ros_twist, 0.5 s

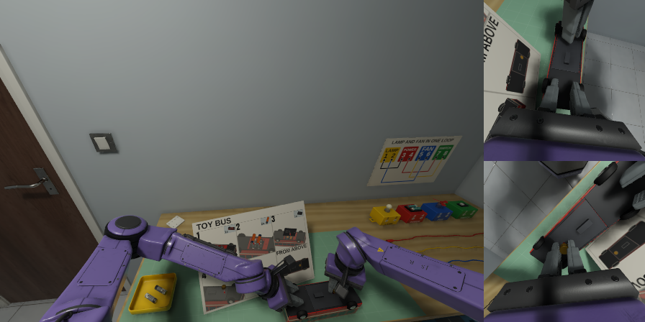R 531 -100 99, 0 0 -100, 1 100 0, 16. L 455 12 98, 39 -59 -71, -83 -55 0, 26. Base. Camera 132 39 720, 79 38 -47, 43 -90 0

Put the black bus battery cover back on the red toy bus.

right_twist: {linear: {x: 0.001, y: 0.000, z: -0.021}, angular: {x: 0.01, y: -0.01, z: 0.44}}
right_gripper: {position: 0.000}
left_twist: {linear: {x: 0.000, y: 0.000, z: -0.025}, angular: {x: 0.00, y: 0.00, z: 0.00}}
left_gripper: {position: 0.026}
cmd_vel: {linear: {x: 0.000, y: 0.000}, angular: {z: 0.000}}
